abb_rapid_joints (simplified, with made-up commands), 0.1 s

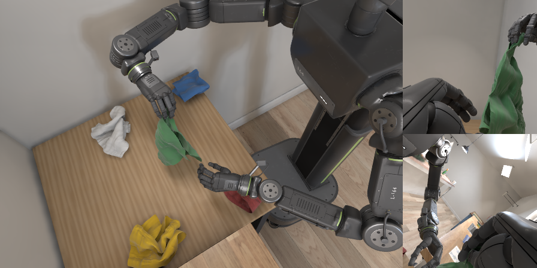R joints 85 36 -74 71 144 -80 -81, 534 -75 1177, -6 48 -87, -37 80 47, 0, tips 9 47 98, 18 38 103, 1 50 107, -11 40 102, -23 43 92. L joints 12 41 -42 114 140 8 -52, 491 45 1006, 33 -87 -36, -85 -10 -52, 23, tips 13 -21 105, 17 -57 105, 3 -57 105, -10 -58 102, -23 -60 92. Torso joints 792. Base. Camera 567 368 1802, -11 -48 -87, -92 38 -9
T_ROB_R: MoveAbsJ [84.8,36.0,-73.6,70.9,143.9,-80.3,-81.0], v10, fine, tool0;
T_ROB_R: g_MoveTo 0.0;
T_ROB_R: Set_thumb [8.7,47.5,98.3];
T_ROB_R: Set_index [18.0,38.3,102.5];
T_ROB_R: Set_middle [1.4,50.4,106.7];
T_ROB_R: Set_ring [-10.9,40.4,102.0];
T_ROB_R: Set_little [-22.9,42.5,91.8];
T_ROB_L: MoveAbsJ [11.8,40.7,-41.7,114.3,139.7,7.6,-51.6], v10, fine, tool0;
T_ROB_L: g_MoveTo 23.4;
T_ROB_L: Set_thumb [12.5,-21.3,104.6];
T_ROB_L: Set_index [17.4,-57.4,105.3];
T_ROB_L: Set_middle [3.3,-57.3,105.2];
T_ROB_L: Set_ring [-10.4,-57.8,102.3];
T_ROB_L: Set_little [-23.2,-59.5,92.0];
Set_torso [792.1];
Set_base [0.0,0.0,0.0];

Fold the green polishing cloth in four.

T_ROB_R: Set_thumb [16.9,66.7,85.2];
T_ROB_R: Set_index [16.2,26.8,96.0];
T_ROB_R: Set_middle [3.7,37.1,99.6];
T_ROB_R: Set_ring [-10.8,40.8,101.8];
T_ROB_L: MoveAbsJ [14.1,36.1,-44.7,110.9,138.1,8.7,-52.6], v200, fine, tool0;
T_ROB_L: g_MoveTo 17.9;
T_ROB_L: Set_thumb [12.5,-23.3,104.6];
T_ROB_L: Set_index [17.4,-55.4,105.3];
T_ROB_L: Set_middle [3.3,-55.3,105.2];
T_ROB_L: Set_ring [-10.4,-55.8,102.3];
T_ROB_L: Set_little [-23.2,-57.5,92.0];
Set_base [-0.1,0.0,0.0];
